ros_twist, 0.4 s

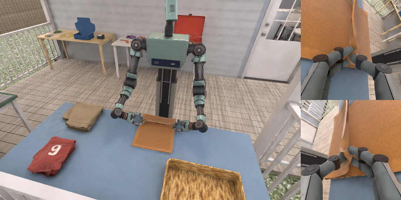R 399 -126 826, -34 79 -50, 82 -1 -57, 2, tips 0 -17 143, 12 3 145, -12 3 144. L 395 136 826, -36 -78 -51, -82 1 57, 0, tips 0 5 142, 12 -3 145, -12 -3 145. Base. Camera 1337 131 1761, -79 -16 -59, -21 98 1

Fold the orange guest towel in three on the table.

right_twist: {linear: {x: 0.000, y: 0.000, z: 0.000}, angular: {x: 0.00, y: 0.00, z: 0.00}}
right_gripper: {position: 0.031}
right_thumb: {thumb_x: 0.000, thumb_y: -0.017, thumb_z: 0.006}
right_index: {index_x: 0.000, index_y: 0.024, index_z: 0.004}
right_middle: {middle_x: 0.000, middle_y: 0.022, middle_z: 0.003}
left_twist: {linear: {x: 0.000, y: 0.000, z: 0.000}, angular: {x: 0.00, y: 0.00, z: 0.00}}
left_gripper: {position: 0.032}
left_thumb: {thumb_x: 0.000, thumb_y: 0.025, thumb_z: 0.005}
left_index: {index_x: 0.000, index_y: -0.023, index_z: 0.003}
left_middle: {middle_x: 0.000, middle_y: -0.023, middle_z: 0.003}
cmd_vel: {linear: {x: 0.000, y: 0.000}, angular: {z: 0.000}}
